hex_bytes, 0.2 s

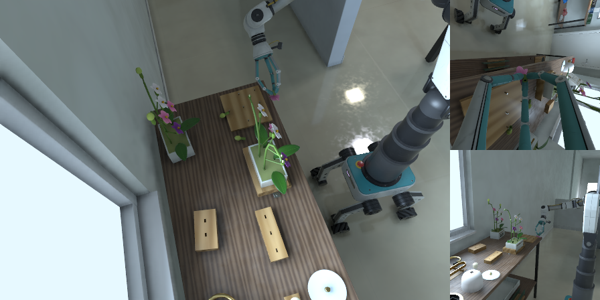R 103 1002 801, 25 62 -74, -30 -68 -67, 8, tips 0 -11 199, 10 5 199, -8 5 200. Base. Camera 1079, -9 88 47, 99 10 0

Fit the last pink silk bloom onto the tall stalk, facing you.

83B89280C80B7C679BFFF800800800800800800800800800800800800
